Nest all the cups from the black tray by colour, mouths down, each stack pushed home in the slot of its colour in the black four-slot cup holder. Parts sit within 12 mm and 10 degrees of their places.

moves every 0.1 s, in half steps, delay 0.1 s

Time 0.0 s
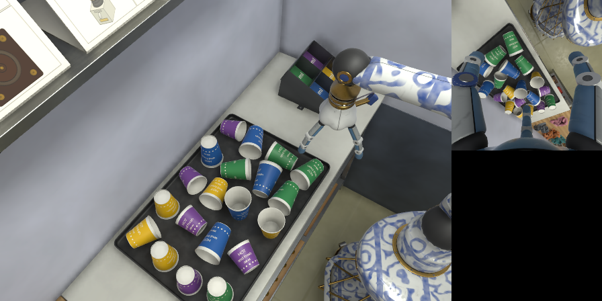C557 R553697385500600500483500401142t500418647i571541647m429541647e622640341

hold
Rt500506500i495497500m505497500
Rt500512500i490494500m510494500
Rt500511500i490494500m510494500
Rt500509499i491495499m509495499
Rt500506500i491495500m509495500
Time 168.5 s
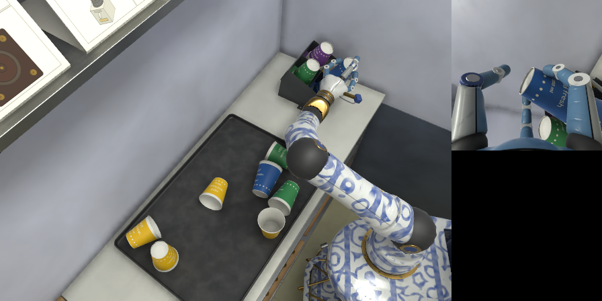C557 R586721474562490578473591533063t500460647i534520646m466519647e533681360

R477562516i496499499
R481554513t500499500i497500499m504500499
R485542511t500494500i502503500m498503500
R491528509t500488500i509507500m492507500
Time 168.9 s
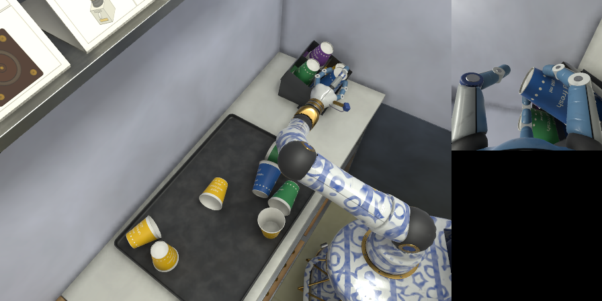C557 R582735478562490578473591533063t500460647i534519646m466519647e529691365

R492516505t500489500i510509500m490509500
R494510502i510507500m491507500
Ri505502500m495502500
Ri502499500m498499500
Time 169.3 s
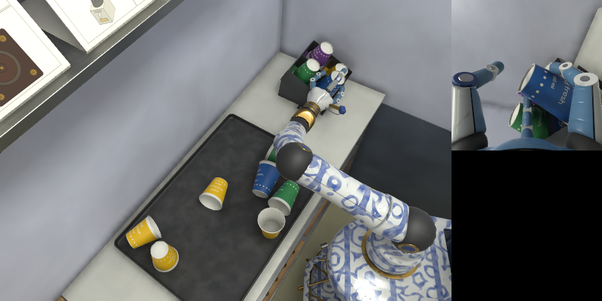C557 R580739479562491578473591533084t500449647i543526646m458526647e528694367

Ri500498500
hold
hold
R506484496
R513464491
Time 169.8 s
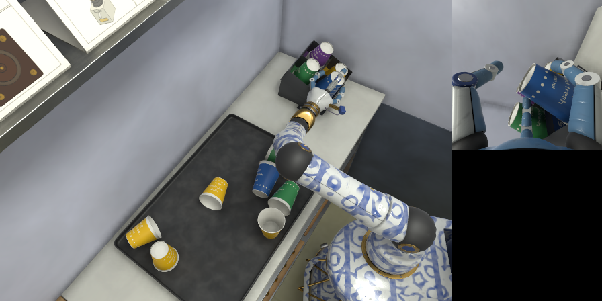C557 R580739479562491578473591532089t500448647i546526646m454526647e528695367

R513454481500502502500
R502456470500504506500t500499500i500501500
R470474448501508516500
R434496425500516528500
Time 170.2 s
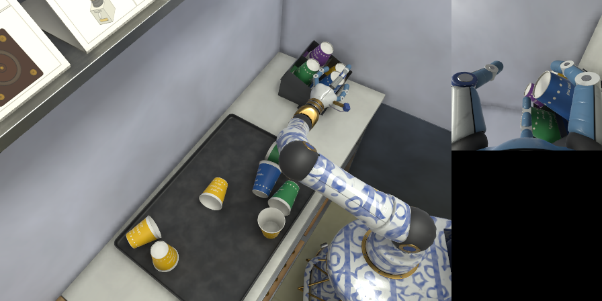C557 R581731475563492577471590533089t500448647i546526646m454526647e530687362

R405514405495524538500
R392520394489528543500m499500500
R390520390481530546500
R390520390473530546500
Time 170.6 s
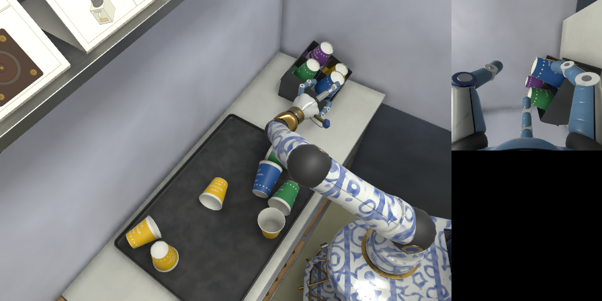C557 R564733456573512567454582535090t500447647i546527646m454526647e534675351

R387522388465528549500
R389520388460526549500
R389520388452522550500
R390522390448516550500
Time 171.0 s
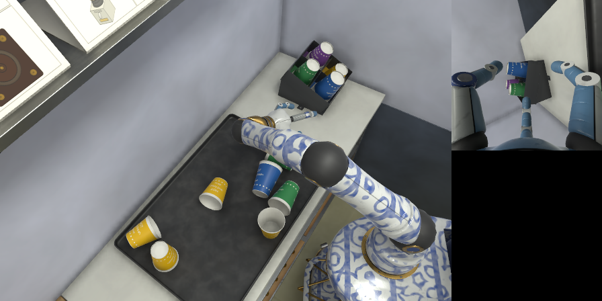C557 R541738431573550546434570528090t500447647i546527646m454526647e540666348

R390522390442510550500
R392522390438504551500
R400526395437498549500
R413530406441494544500
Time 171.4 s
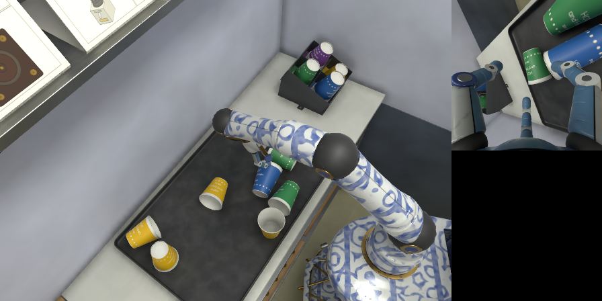C557 R517743407551585514414551509090t500447647i546527646m454526647e545663350

R439532430456494533500
R469532458473496520500
R489524481487498511500
hold
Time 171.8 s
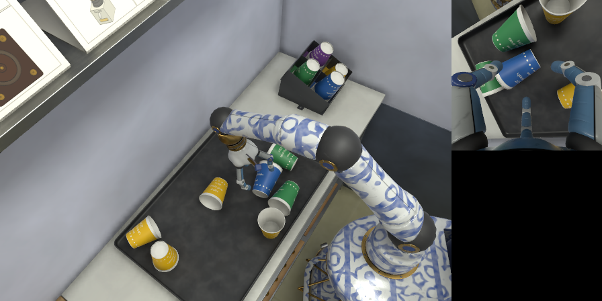C557 R503750391531594488405530492090t500447647i546527646m454526647e547662354

hold
hold
R504518498
R508536495
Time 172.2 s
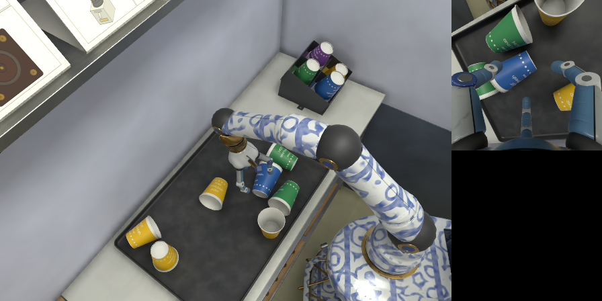C557 R503751390529595486404528491090t500447647i546527646m454526647e547662355

R514550493
R517558491t500502500i498498500m502499500
R517558491t500508500i493495500m507496500
R516550493t500501500i499499500m501500500
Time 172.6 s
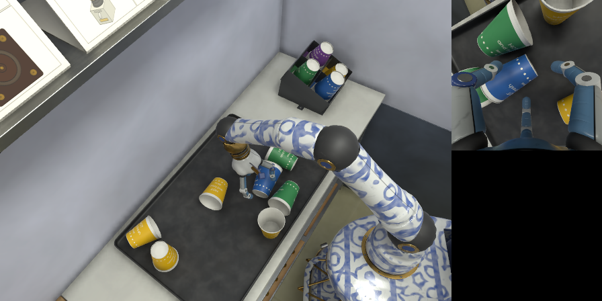C557 R506761388529595485404528491090t500447647i546527646m454526647e546664355

R512538495t500504499i494496499m506497499
R510526495t500502500i498499500m502499500
Rt500505500i496497500m504498500
R502502500t500505500i496498500m504498500
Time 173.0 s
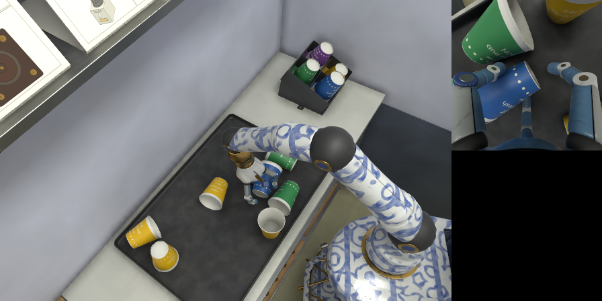C557 R508770387529595485404528491078t500453646i540523646m459523646e544665356

Rt500501500i498499500m502499500
Rt500504499i494497499m507496499
R500496500t500508498i490495498m510493498
R500476500t500509498i490494498m511493498
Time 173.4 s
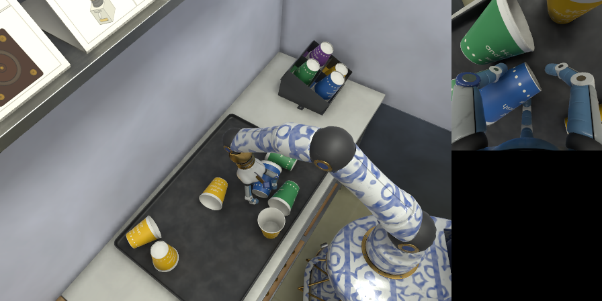C557 R508770387529595486404528491071t500456647i537521646m462523647e544665356

R500452500t500511499i491495499m511491498
R504426504500498498500t500509499i496498500m508491498
R513412511504492494500t500506500i501500501m504492499
R536422531511478485500t500503499i505502501m502492499
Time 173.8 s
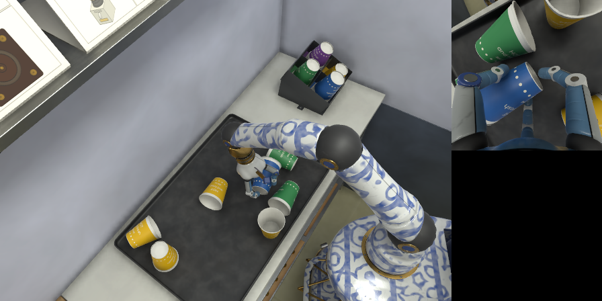C557 R509761387529595486404528491059t500459646i526515644m466523646e548662354

R562440552518462473500t500502500i506503501m500494500
R586454574521446458500t500502500i505503501m500496500
R601460587518438449500t500502500
R605458594514434441500t500501500i503502501m501498500
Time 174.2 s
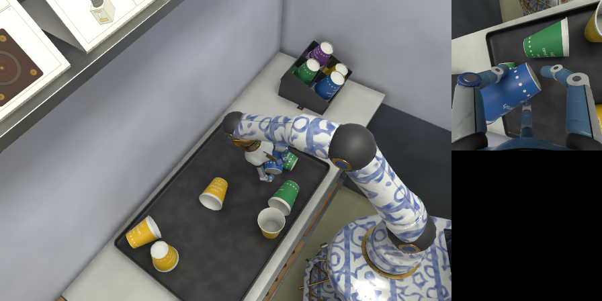C557 R521747398546589506416546472064t500458647i531518646m464521647e552657351

R605456594507436437500m501499500
R605454596499438432500
R606452598495442426500i501501500
R602450599488446423500m500499500
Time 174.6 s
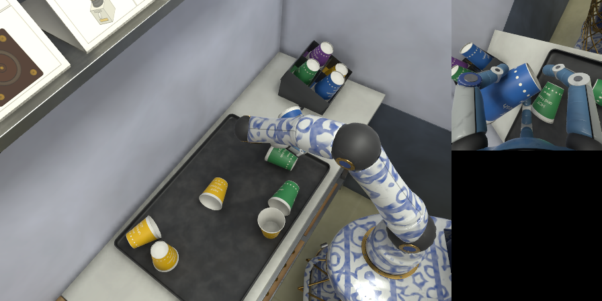C557 R544737420569563537462574445066t500458647i534520647m464521647e554656351

R599448597482450419500
R598446599476454416500t500501500i501500500
R596444601469458412500
R594442605465462408500
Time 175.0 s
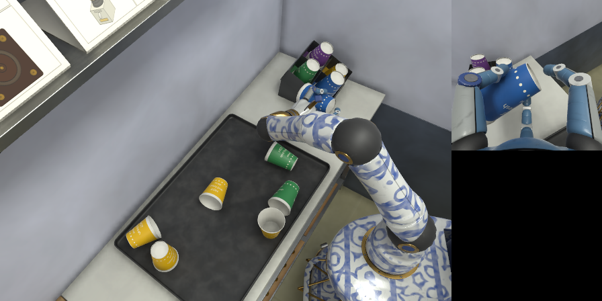C557 R566725441577527558527569433067t500458647i534520647m463521647e555656354

R590446604463466408500
R577458597462472415500
R563472588464480424500
R537494561476486450500
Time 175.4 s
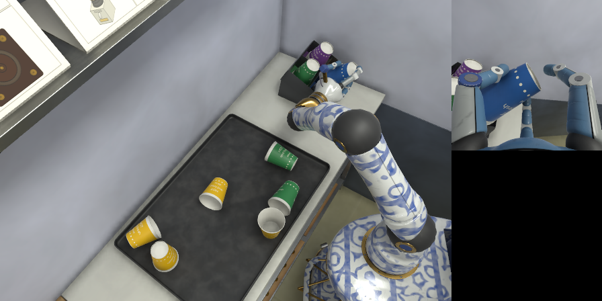C557 R584713464569497573572516433068t500458647i535520647m463521647e557658362

R514510533488492473500
R503512514
hold
hold
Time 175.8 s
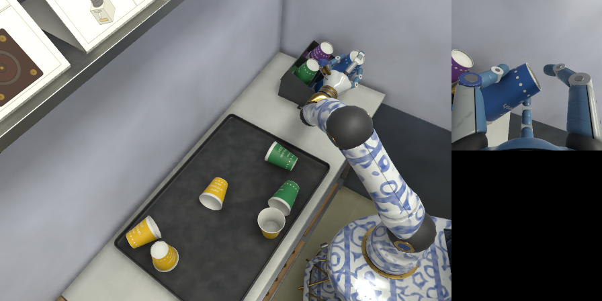C557 R589713473563490577577490437068t500458647i535520647m463521647e555662367

hold
R492514503498498498500
R484530505498500496500
R479548510
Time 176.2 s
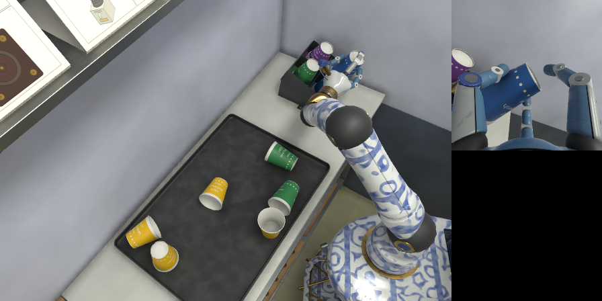C557 R588714473562490578577490437068t500458647i535520647m463521647e554662367

R477558514
R475564516
R477562516
R479556514500498500500
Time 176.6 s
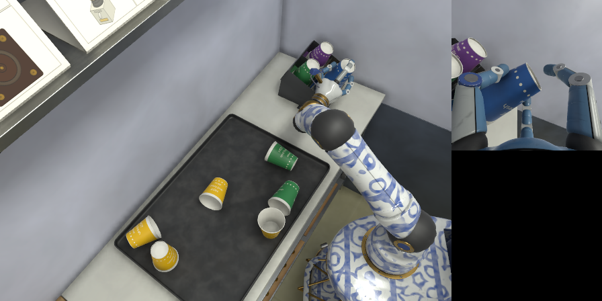C557 R584726476562489577577488437068t500458647i535520647m463521647e547672373

R483548513m501499500
R487534509t500501500m501500500
R492522505t500499500m499500500
R494512502t500498500i501501500m499500500
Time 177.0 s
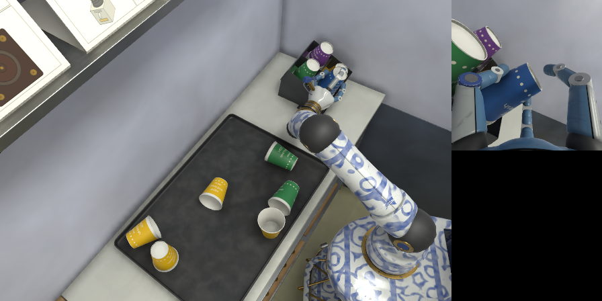C557 R580736478562489578577488437068t500458647i535520647m463522647e543681377

R496508502t500497500i502501500m498500500
R498504502t500497500i503502500m498500500
Rt500495500i507504500m495502500
Rt500490500i511506500m490505500
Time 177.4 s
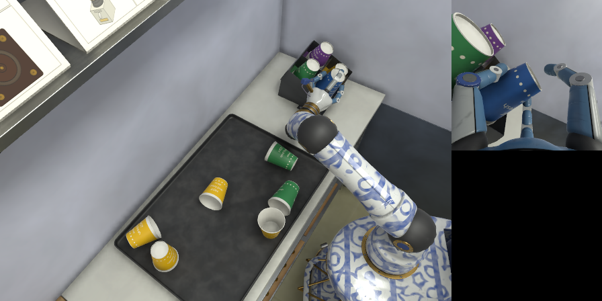C557 R579738479562489578577488437072t500455647i536521646m461523647e542682378

Rm489506499
R500498498m494503499
R508482495m499500500
R515460489i501501500m502499500
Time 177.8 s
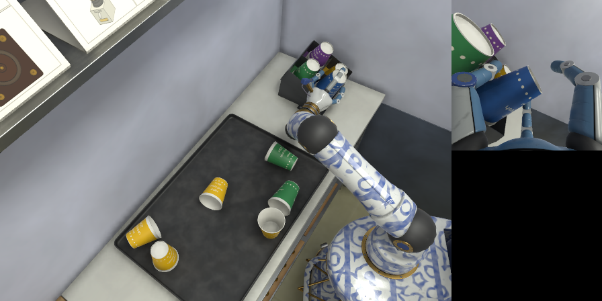C557 R579738479562489578577488437094t500445647i546526647m451528647e542682378

R521442482500502502500
R520434476503504508500
R502456468512512529500
R477490458524522552500t500502500i498499500m502499500
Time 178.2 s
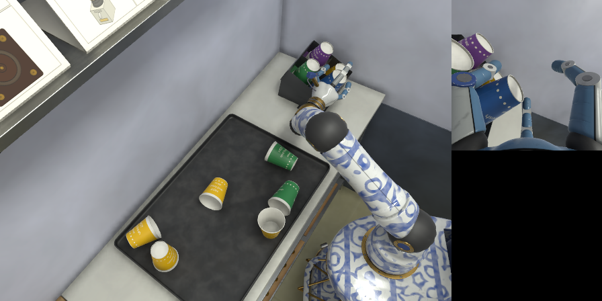C557 R583727475563490577577491437094t500445647i547527647m452527647e547672373

R465508454529528562500t500504500i496497500m504497500
R467514454527528560500t500504500m504497500
R467514456526528558500t500504500i497498500m504498500
R467514456526528558500t500502500i497499500m503499500
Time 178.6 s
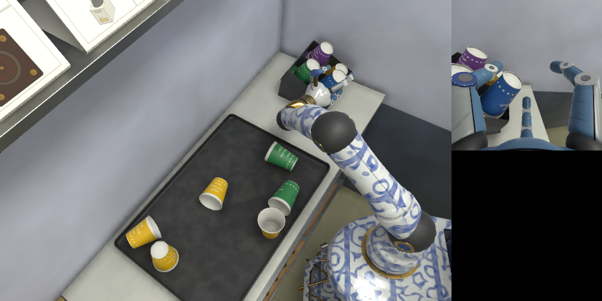C557 R578728466576506565561531427087t500448647i544525647m455525647e548668368

R467514456526530556500t500505499i492496499m508496499
R469512456526534556500t500501500i498499500m501499500
R467514456526536556500i501501500m499501500
R469514456526536554500
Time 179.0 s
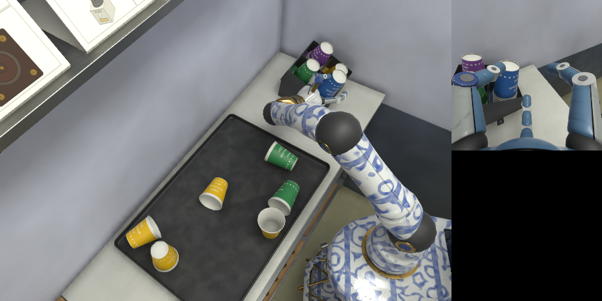C557 R571731456581528551525564427076t500452646i539522646m461523646e550665366

R469516456526538554500
R469514456524540552500
R469514456522542553500i501500500
R469514456522542553500
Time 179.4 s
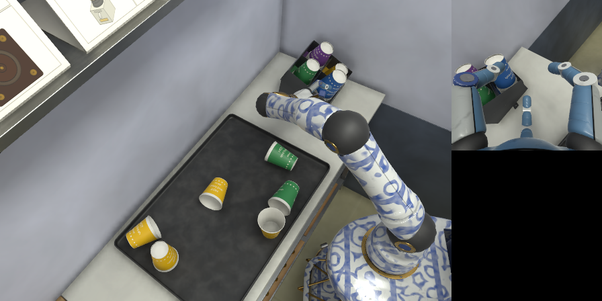C557 R564734446578550537479577440081t500451647i542524646m458525646e553661363

R471516456520544551500
R471516454518546549500
R469514456516548549500
R469514456516548549500
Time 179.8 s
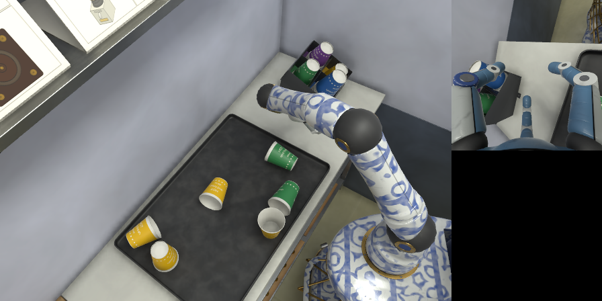C557 R557738436565572524436569466081t500451647i542524646m458525646e558657361

R471516454514550549500
R470516452510552547500
R471516454506552548500
R471516454506554548500
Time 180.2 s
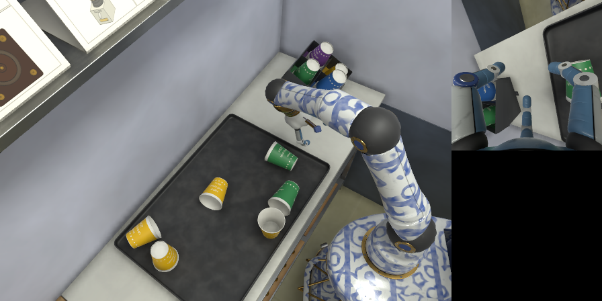C557 R550742426544589513410544500081t500451647i542524646m458525646e565652357

R466526444502564554500
R461536437498570558500
R471536454495554544500
R484532475496530524500
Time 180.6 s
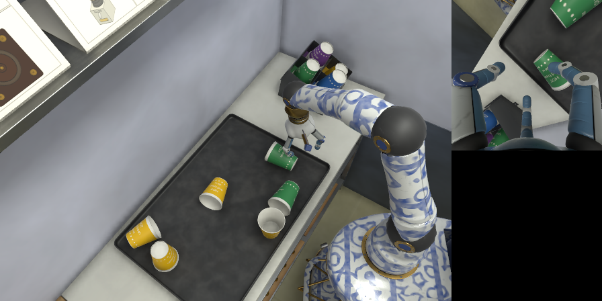C557 R542747414511599503410509542081t500451647i542524646m458525646e574647352

R493522490497514512500
hold
hold
hold
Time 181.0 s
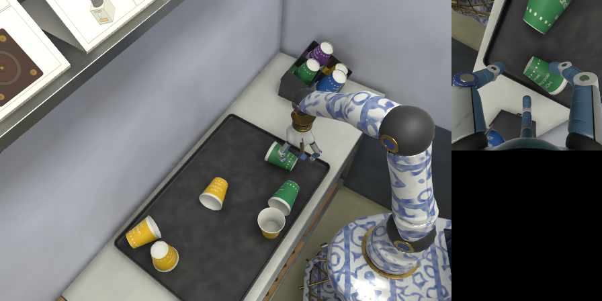C557 R540752411500600500416500555081t500451647i542524646m458525646e576646352

hold
hold
R498516502
R496536504500502500500
R496552504
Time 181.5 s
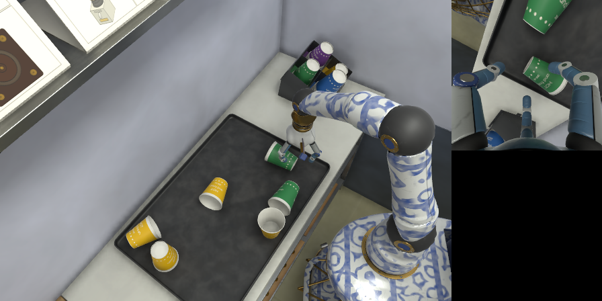C557 R539753411499600500416500555081t500451647i542524646m458525646e575646352

R498558504502502500500t500503500i497499500m502498500
R500556502502502500500t500508500i493496500m507495500
R502550502t500501500i498499500m501499500
R502538500t500505499i494496499m506496499
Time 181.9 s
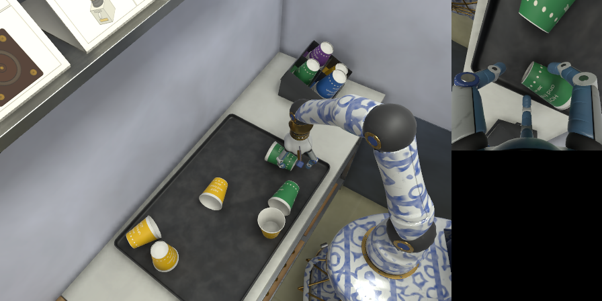C557 R539763412500600500417500556079t500453647i541524646m459524646e569650357

R500526500500500500500t500503500i498499500m502499500
Rt500505500i496498500m504498500
R500502500t500505500i496498501m504498501
Rt500503500i496498500m504498500
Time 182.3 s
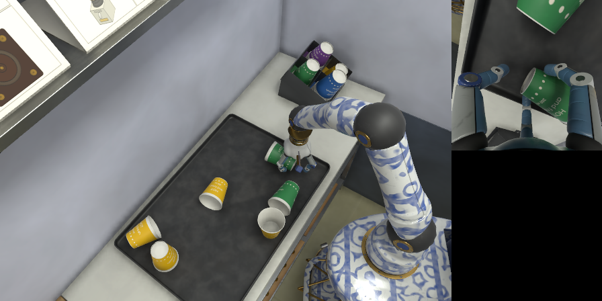C557 R539771412500600500417500556066t500459647i536521646m464520646e567652360

R500500500t500505499i492496499m508496499
R500498500t500507498i489494497m511494497
R502476504502498498500
R505448512504496494500t500497501i498501500m502501500
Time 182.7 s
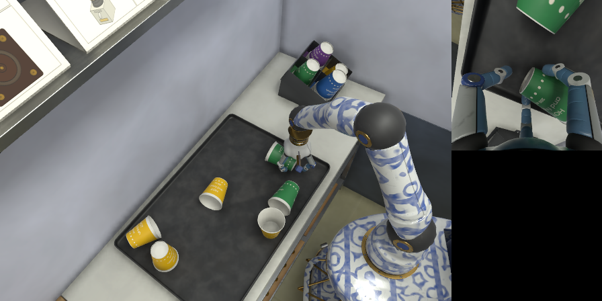C557 R539771412500600500417500556058t500465646i534518646m466517646e567652360

R517420535509490483500m502503501
R529400564514484471500i498503501m502504501
R539392587519476458500t500499500i498502500
R546392601522470448500i497501500m503501500
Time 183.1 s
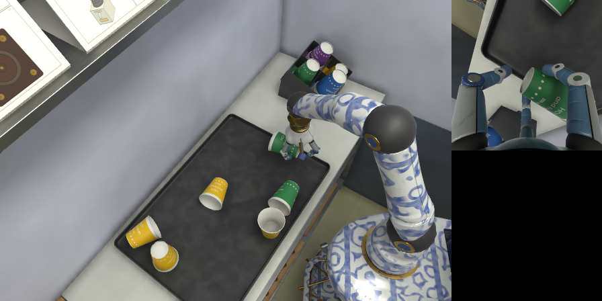C557 R543755419511599507414506550061t500463647i534519647m466519647e570649355

R548394609524468440500
R548394613525468434500
R547400615525466426500i496500499m504499499
R545404617524466422500i496499499
